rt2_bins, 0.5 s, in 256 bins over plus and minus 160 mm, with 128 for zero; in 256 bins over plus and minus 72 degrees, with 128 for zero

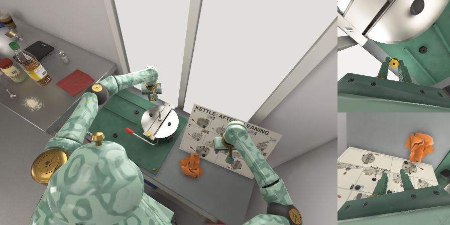R 502 -214 168, 3 -1 -100, -53 85 -2, 35. L 633 265 103, 1 0 -100, -56 83 0, 24. Base. Camera 120 -118 966, 47 24 -85, 50 -87 2

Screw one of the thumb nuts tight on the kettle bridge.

0 111 212 123 126 129 191 174 130 80 166 128 128 190 254 128 128 128
